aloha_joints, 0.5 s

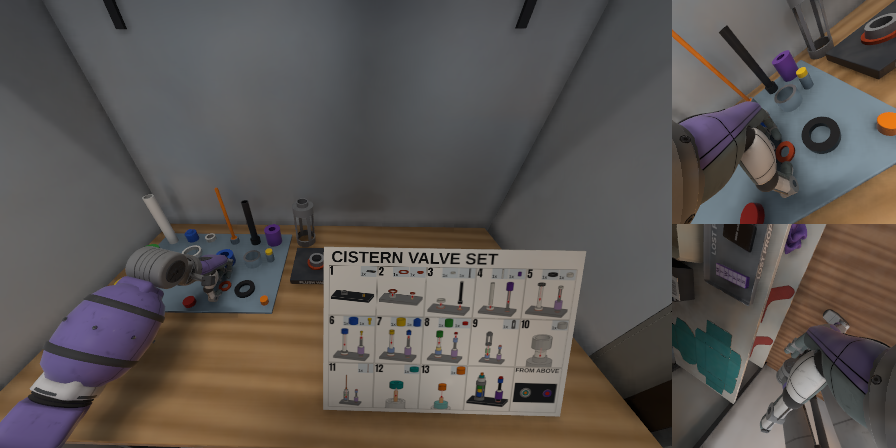R joints -22 29 -9 104 -101 43 -116, 140 -107 677, 11 99 -12, 17 -14 -97, 96, tips 15 -12 123, 21 106 124, 4 106 125, -13 107 122. L joints 30 37 4 102 32 -70 10, 501 373 828, 0 0 -100, -100 -9 0, 24, tips 16 -20 106, 16 -74 108, 7 -44 74, -10 -40 66. Torso joints 440. Base. Head 9 37. Camera 168 13 1338, 79 12 -61, 15 -99 0
[0.524, 0.652, 0.064, 1.782, 0.565, -1.229, 0.177, 0.25, 0.016, -0.020, 0.106, 0.016, -0.074, 0.108, 0.007, -0.044, 0.074, -0.010, -0.040, 0.066, -0.383, 0.515, -0.154, 1.819, -1.757, 0.747, -2.032, 1.00, 0.015, -0.012, 0.123, 0.021, 0.106, 0.124, 0.004, 0.106, 0.125, -0.013, 0.107, 0.122, 0.440, 0.000, 0.000, 0.000, 0.152, 0.653]

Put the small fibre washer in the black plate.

[0.522, 0.649, 0.063, 1.777, 0.562, -1.221, 0.175, 0.26, 0.016, -0.019, 0.107, 0.016, -0.074, 0.108, 0.007, -0.043, 0.073, -0.010, -0.040, 0.065, -0.383, 0.515, -0.154, 1.818, -1.757, 0.748, -2.032, 1.00, 0.015, -0.012, 0.123, 0.021, 0.106, 0.124, 0.004, 0.106, 0.125, -0.013, 0.107, 0.122, 0.440, 0.000, 0.000, 0.000, 0.152, 0.653]
